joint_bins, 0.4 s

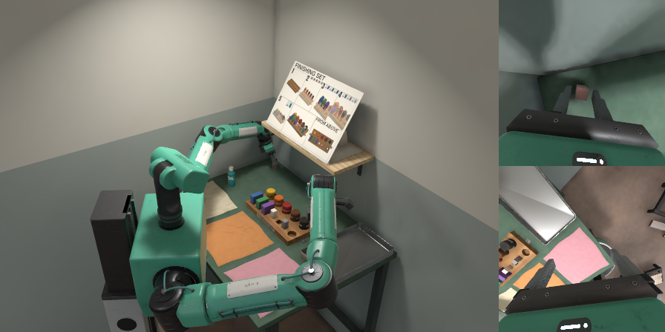R joints 106 9 -85 88 -74 98 -99, 534 68 267, 0 0 -100, 0 -100 0, 110. L joints -53 100 22 43 132 -58 -42, 464 920 47, 34 5 -94, 13 -99 -1, 41. Torso joints 544. Base. Camera 253 -1123 1321, 3 84 -54, 100 -5 -1

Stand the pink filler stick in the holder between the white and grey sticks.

128 128 128 128 128 128 128 255 119 130 130 126 135 130 125 94 128 128 128 128
